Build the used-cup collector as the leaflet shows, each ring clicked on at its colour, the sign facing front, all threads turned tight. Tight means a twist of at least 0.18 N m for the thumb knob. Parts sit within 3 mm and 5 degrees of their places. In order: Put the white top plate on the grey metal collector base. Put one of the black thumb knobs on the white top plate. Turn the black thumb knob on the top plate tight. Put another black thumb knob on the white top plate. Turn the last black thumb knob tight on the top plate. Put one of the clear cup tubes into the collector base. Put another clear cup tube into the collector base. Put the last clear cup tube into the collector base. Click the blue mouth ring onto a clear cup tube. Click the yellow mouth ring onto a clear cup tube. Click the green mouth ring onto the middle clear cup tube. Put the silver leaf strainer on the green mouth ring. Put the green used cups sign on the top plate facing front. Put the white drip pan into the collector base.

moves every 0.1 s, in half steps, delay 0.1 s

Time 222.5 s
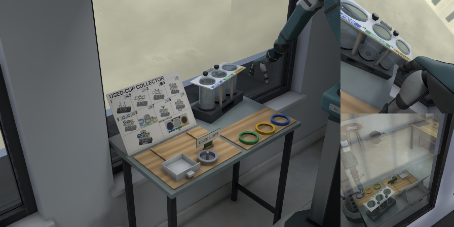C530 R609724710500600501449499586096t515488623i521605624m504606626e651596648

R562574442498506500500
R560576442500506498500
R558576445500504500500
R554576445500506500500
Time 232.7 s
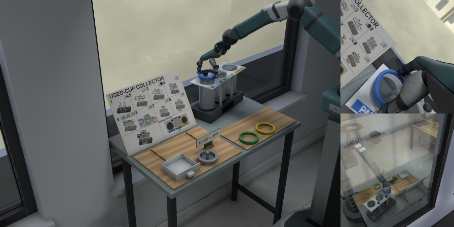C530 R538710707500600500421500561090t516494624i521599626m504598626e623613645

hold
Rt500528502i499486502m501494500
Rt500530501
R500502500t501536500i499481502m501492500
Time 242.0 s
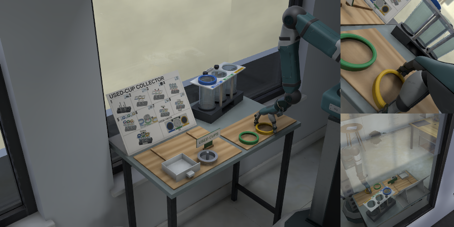C530 R608766666500600500429500571092t515492624i521599625m504598625e624625656

Ri499483502m500491501
R500492500t501526502i499482502
R500476500
R499466504m500491500
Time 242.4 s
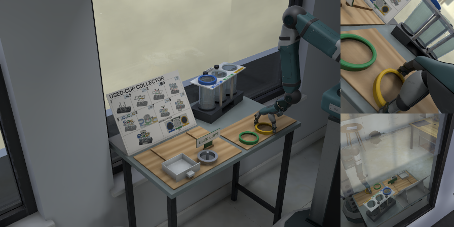C530 R608765666500600500429500571089t515495624i521599626m504599626e624625656

R498464512500502500500
R492456526500504500500
R484440543500506500500
R480428556500506500500
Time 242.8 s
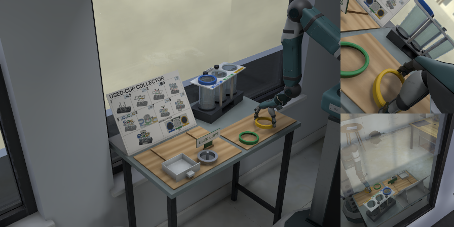C530 R607755670500600500431499572089t515495624i521599626m504598626e630612652

R479422562500508500500
R475420564500506500500
R474418567500506498500t500527501i500483502
R472420567500506500500
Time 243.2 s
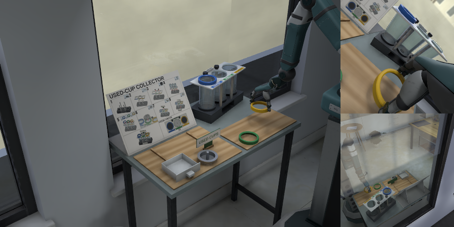C530 R602740682500600500434499575089t515495624i521599626m504598626e638602647

R470424569500506500500
R466428572
R465432574502504500500
R463438578502504500500
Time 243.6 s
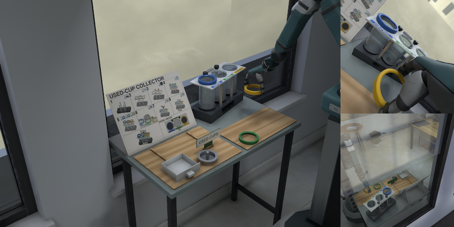C530 R594722699500600500437500578089t515495624i521599626m504599626e646595642

R460444583502504500500
R459454587500504502500
R457464590500504502500
R455472592502504500500
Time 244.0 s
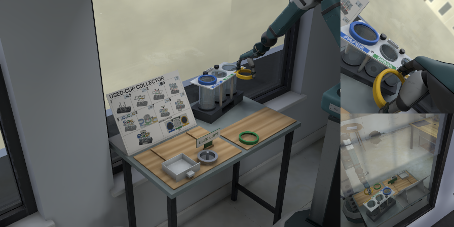C530 R586710718500600500440500580089t515495624i521599626m504599626e644598647

R456482596502504500500
R458490595502504502500
R461498591502504502500
R469502576
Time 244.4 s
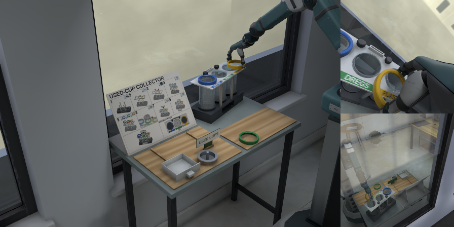C530 R577707736500600500442500581089t515495624i521599626m504599626e641607654

R478506554502502502500
R487512532502502502500
R496520513
R501518504
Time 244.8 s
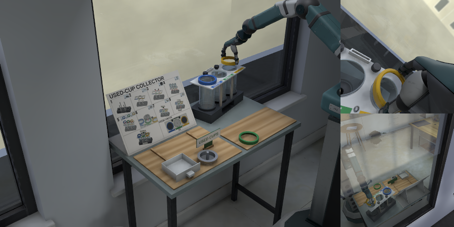C530 R572708748500600500443500582089t515495624i521599626m504599626e637617661

hold
R500502498500500500500
hold
hold
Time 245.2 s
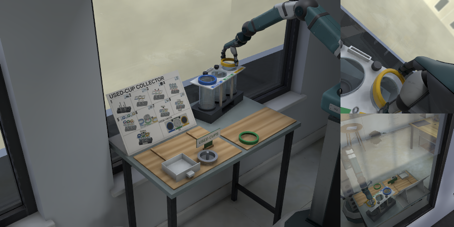C530 R572711749500600501443499582089t515495624i521599626m504599626e636618662

R500502500t501533501i499478502m501489500
R502504500500498500500t501535501i499477502m501488500
R502508500502498498500
R502510500502496498500
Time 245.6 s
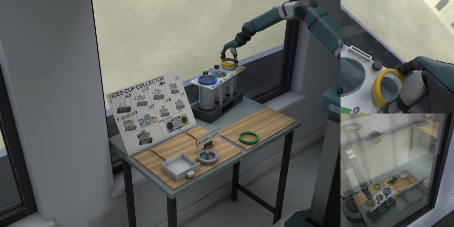C530 R572711749500600501442499582089t515495624i522599626m504599626e636619662

R502510498
R502510498
R500510500
R500512500
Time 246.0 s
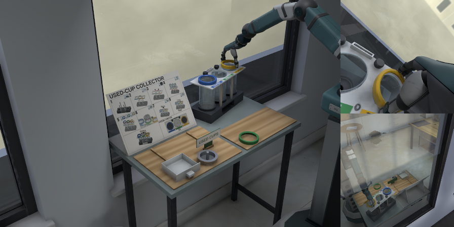C530 R572713749501600502441499581089t515495625i522599626m504599626e636619662

R500512500
R500510500
R500508500
R500512500
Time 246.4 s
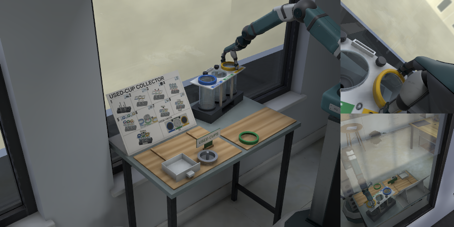C530 R572716749501600502441499581089t514495624i522599626m504599626e636621663

R500516500
R500520500
R500524500
R500528500t503536500
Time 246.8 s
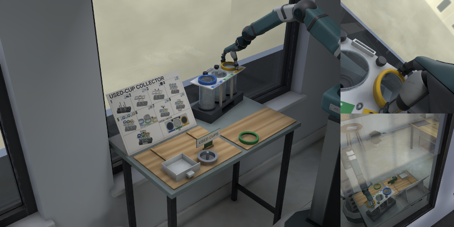C530 R572716749501600502441499581089t514495624i522598626m504598625e636621663

R500530500
hold
hold
R500520500t501527502i499483502m500492501
R500514500t500509501i500494501m500497500
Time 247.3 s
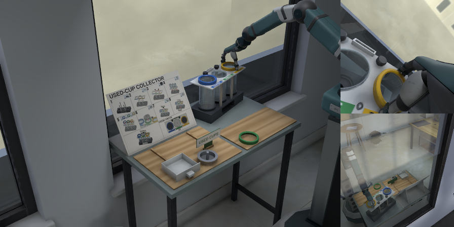C530 R572717749500600503441498581089t514494624i522598626m504598625e636621663

R500508500t500499500i500501500m500501500
R500504498t500497500i500503500m500503500
R500502498t500496500i500504500m500505500
Rt501495499i500505499m500508500
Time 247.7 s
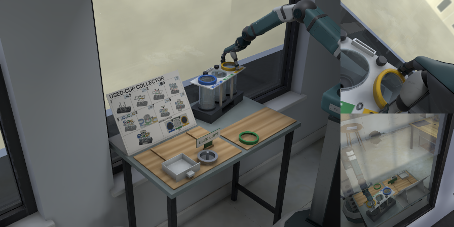C530 R572717749501600502441499581096t514490624i522602625m504600625e636621663

Rt501497499i500504498m500506500
Rt501499500m500503500
R500496500i499501500
R500482500
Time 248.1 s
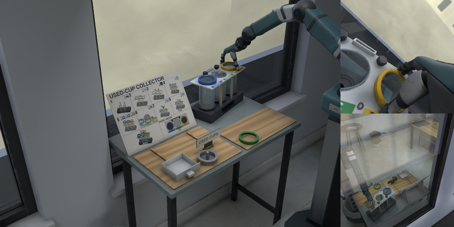C530 R572717749501600502441499581096t515487623i522606624m504607625e636621663

R502466498
R507460483500498500500
R512464462
R520472434500496500500
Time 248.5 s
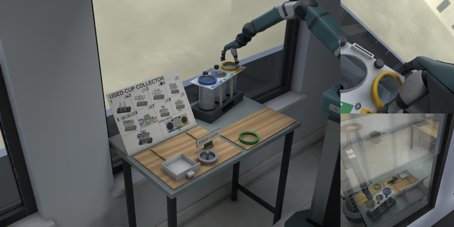C530 R573710746501600502441499581096t515488623i521606624m504607625e638614659

R527482409500494500500
R527492397500494500500
R526502393498492498500
R524514391498492498500
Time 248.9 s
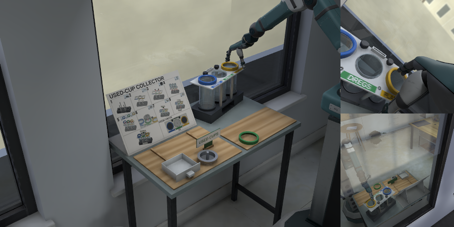C530 R578707729500600503438498578096t515488623i521606624m504607625e642603650

R520522392498492500500
R518528392498490500500
R516532392498488498500
R512540395498488498500
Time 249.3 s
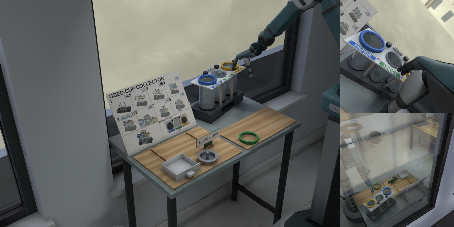C530 R583712703500600503432498573096t515488623i521606624m504607625e645593638

R509546398498488500500
R507552400498488500500
R505556402498486498500
R502560405498484498500
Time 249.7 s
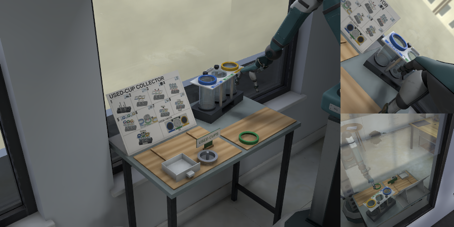C530 R586722681500600502425499566096t515488623i521606624m504607625e641593635

R500564407498484500500
R498570409498484500500
R495572414498484500500
R492576418498484500500
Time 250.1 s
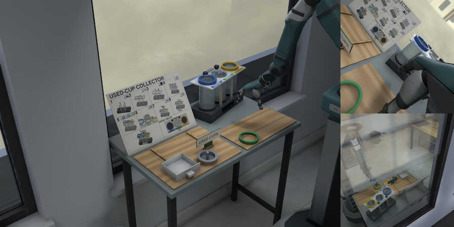C530 R586737662500600501418499557096t515488623i521606624m504607625e630600635

R491576425498484500500
R491566441500486500500
R494550458500490500500
R496538476
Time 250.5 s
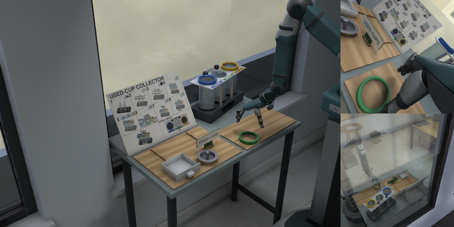C530 R585750649500600500412500548096t515488623i521606624m504607625e619610634

R497528490500498500500
R497516496
hold
hold
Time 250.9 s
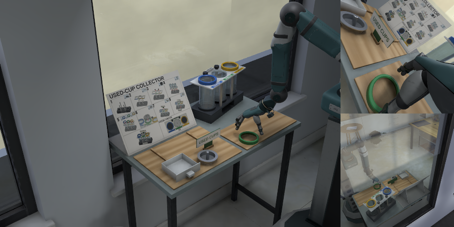C530 R584757646500600500411500546096t515488623i521606624m504607625e615616635

hold
R500510500
R500522500
R500528500
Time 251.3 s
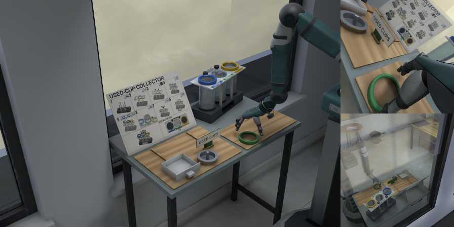C530 R584758646500600500411500546096t515488623i521606624m504607625e614617635

R500528500
R500524500
R500520500
R500512500
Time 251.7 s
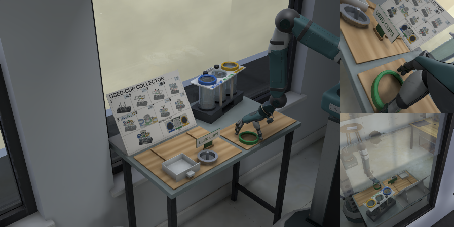C530 R584765646500600500411500546096t515488623i521606624m504607625e611624637

hold
hold
Rt500504501i500492501m500495500
Ri500491501
Rt500508501i500493501m500495500
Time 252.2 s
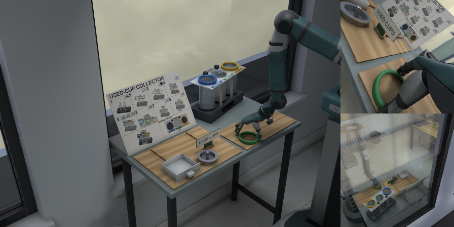C530 R584765646500600500411500546096t515491624i521599625m504603625e610624637

Rt500502501i500499500m500495500
Rm500495500
Rm500495500
Rm500501500
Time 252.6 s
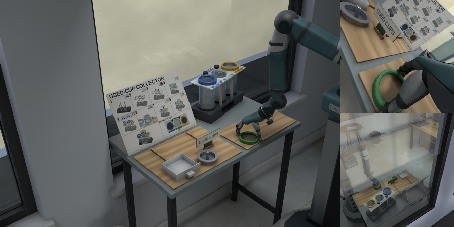C530 R584765646500600500411500546093t515491624i521599625m504599625e610624637

Rt500509502i500495501m500499500
Rt500515503i500491502m500497500
Rt500519503i500488502m500494500
R500498500i500488502
R500486500
R500472500
R497464507500502502500
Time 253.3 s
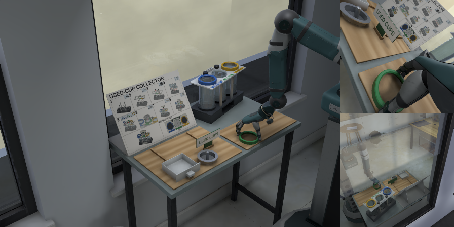C530 R584763646500600500411500546090t515494625i521598625m504598625e612621636

R494462515500504500500
R492448529500506500500
R491430544500508500500
R490420554500510500500
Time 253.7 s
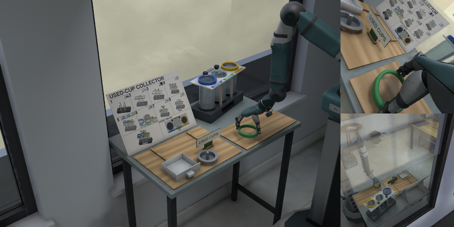C530 R583753651500600500413499549090t515494625i521598625m504598625e619610635

R489416560500512500500
R488416567500512500500
R487420571500512500500
R487424573500512500500
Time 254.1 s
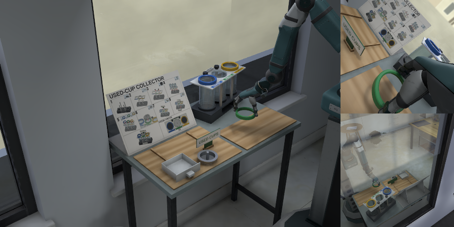C530 R580734664500600500417500556090t515494625i521598625m504598625e633598634

R485426577500512500500
R482432582500512500500t501516502i499488501
R479440586500512500500
R475448589500510500500
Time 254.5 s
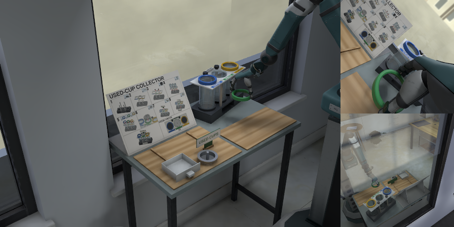C530 R577721678500600500422500563090t515494625i521598625m504598625e639594633

R471452591502508500500
R468462594502508500500
R462470595500508500500
R458478595500508500500
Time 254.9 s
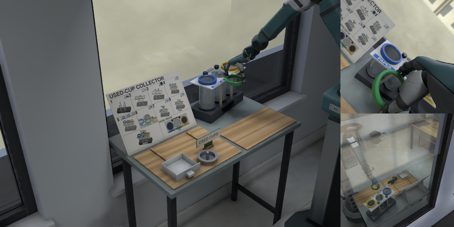C530 R570710701500600500428500569090t515493624i521598625m504598625e639597640

R456484594502506502500
R455492588502504502500
R457498577500504502500
R467502560
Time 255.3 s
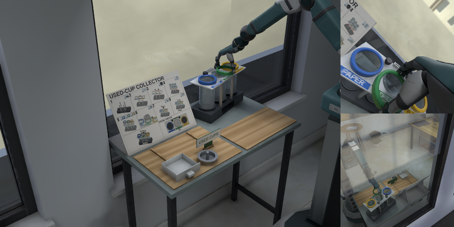C530 R560707720501600500431501572090t515493624i521598625m504598625e633608649

R477506538502502502500
R489514518
R497520505
R500516500
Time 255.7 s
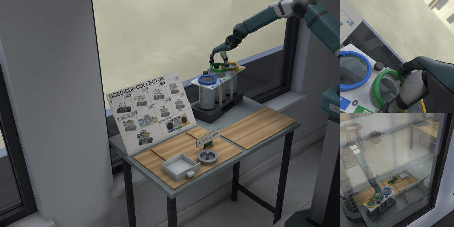C530 R555709728500600500432500573090t515493624i521598625m504598625e630613653

hold
hold
hold
hold
R502502500502500502500
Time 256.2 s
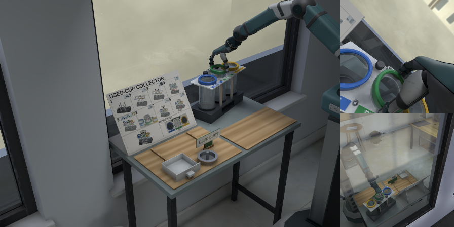C530 R555710728500600500432499573090t515493624i521598625m504598625e630614653

R502504500
R500504500502500502500
R500504500502500502500
R502504498502500502500
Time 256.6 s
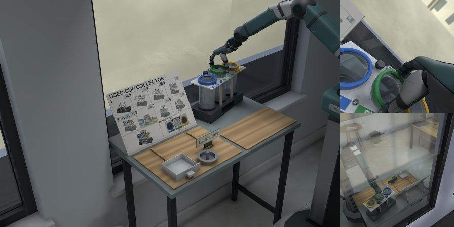C530 R555711728499600502432498573090t515493624i521598625m504598625e630614653

R502504498502500502500
R500506500502500502500
R500508500
R500510500
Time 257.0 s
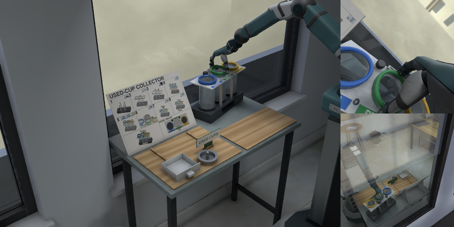C530 R556712728497600503432496573090t515493624i521598625m504598625e630613653

R500506500
R500502500
hold
hold
Rt501512502i499492501m501496500
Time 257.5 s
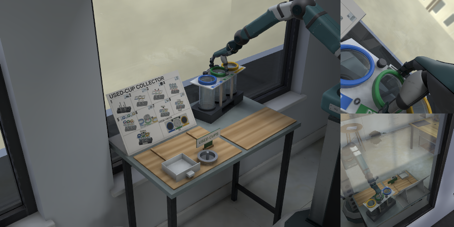C530 R556714728497600504432495573090t515493624i521598625m504598625e630614653

Rt500504501i500497501m500499500
Rt500499500i500501500m500501500
Rt500497499i500503500m500503500
Rt500497499i500504500m500504500
hold
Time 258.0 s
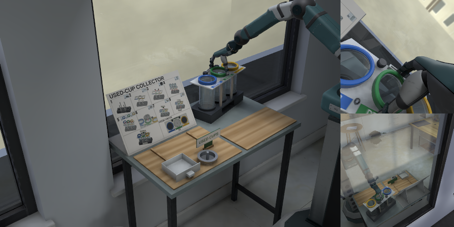C530 R556714728497600504432495573095t515491624i521601625m504600625e630614653

Rt500500501i500502500m500503500
hold
Rm500501500
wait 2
R500492500498500498500
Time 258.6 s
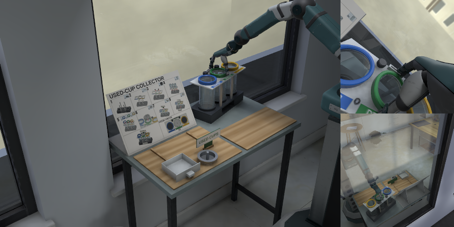C530 R556714728497600504432495573096t515491623i521604625m504603625e630614653

R500486500495500497500
R500484500495500497500
R500484500
R500490500498500498500
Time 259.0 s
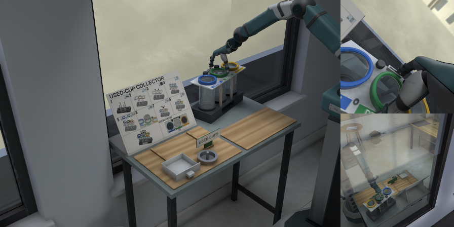C530 R556711728499600501432499573096t515491623i521604625m504603625e630613653

hold
hold
hold
R500500500t500508501i500495500m500494500
Rt500509501i500489500m500488500
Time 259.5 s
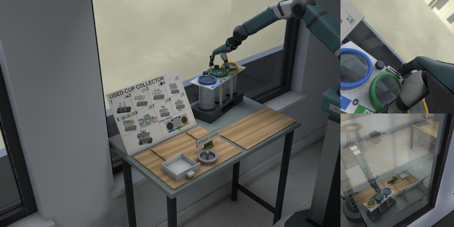C530 R556710727500600500432500573096t515491624i521603625m504603625e630613653

Ri500488500m500488500
Rt499505500i500496500m500495500
Rt499501500i500499500
Rt500506500i500496500m500498500
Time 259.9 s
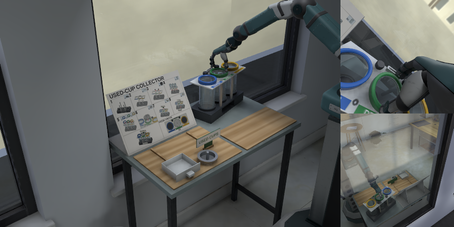C530 R556710728500600500432500573077t515501624i521592625m504592625e630614653

Rt500503500i500498500m500498500
Rt500506500i500497500m500497500
R500500500t500499500i500501500m501500500
R500508502t500499500m500501500
R499516504m500501500
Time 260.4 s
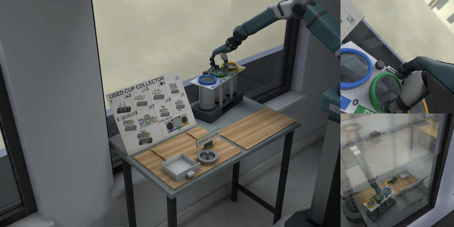C530 R556710728500600500432500573070t515504624i521589625m504590625e630614653

R498518502
R500516500
R502518498
R502524500
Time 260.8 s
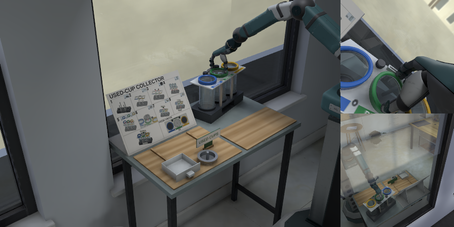C530 R555713728499600501432499573072t515503624i521590625m504590625e630615654

R500530500
R502534498
R502534498
hold
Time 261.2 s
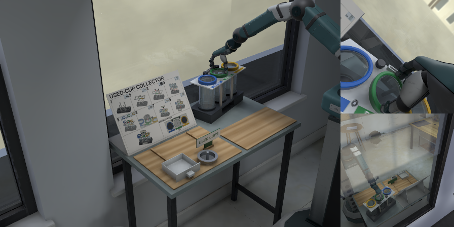C530 R555713728499600501432499573073t515502624i521590625m504589624e629616654

Rt500502500m499502502
hold
R501530496t500500501i500503500m499505502
R501518496t500499501m499506502
R501502496m499506502
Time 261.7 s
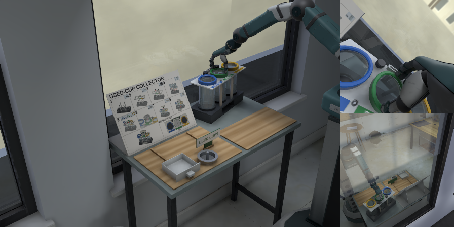C530 R555713728499600501432499573073t515503624i521591625m504590625e629616654

R501488496t500497500m499506502
R502478498m499506501
R502480498m500499499
Rm501497499
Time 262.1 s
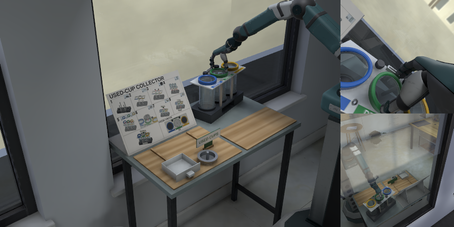C530 R556710728500600500432500573079t515501625i521593625m503596627e631613653

hold
hold
R497494482500498500500t500504500i500494500m500495500
R496488460500496500500t500510500i500488500m500489500
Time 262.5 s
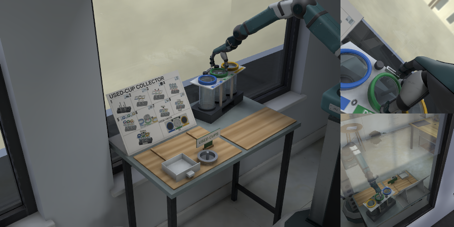C530 R556709727500600500432500573077t515501625i521593625m504593626e631612652

R492482432500492500500t500510500i500488500m500489500
R488482411500488500500t500510500i500488500m500488500
R486488397500486500500t500509500i500488500m500487500
R485494391500484500500t500509500i500490500m500488500
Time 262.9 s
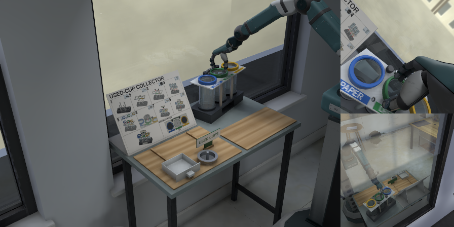C530 R554706711499600501426499568051t515512625i521577626m504579626e632604643

R483502389500482498500t500509500m500494500
R483510389498482498500t500501499m500498499
R481516390498482500500t500506499i500494499m500497499
R481518390498482500500t500501500i500499500m500499500
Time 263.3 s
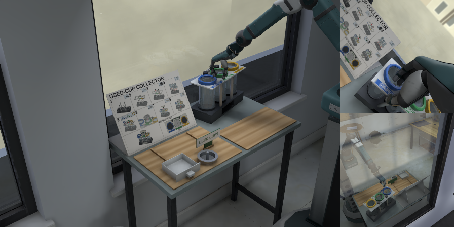C530 R550707688500600501418499557035t515520624i521569625m504570625e632598633

R479522390498482500500t500507499i500496499m500497499
R479526390500480500500t500502500i500503500m500501500
R479532392500480500500
R477534392498480500500
